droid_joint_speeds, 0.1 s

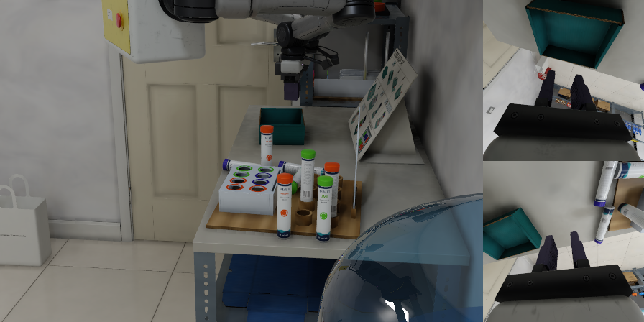R joints 87 8 -111 101 84 -71 130, 420 44 1057, -1 -2 -100, -58 -81 2, 26. L joints 77 32 -95 90 76 -104 27, 521 220 1069, -18 40 -90, -57 -79 -24, 30. Torso joints 520. Base. Camera -470 -1617 1528, 38 86 -34, 91 -40 0

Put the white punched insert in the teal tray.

[-0.01, -0.04, 0.01, -0.01, 0.00, 0.01, 0.03, 0.73, 0.00, 0.04, -0.01, 0.04, 0.00, -0.01, 0.00, 0.68, 0.000, -0.138, -0.251, -0.44]
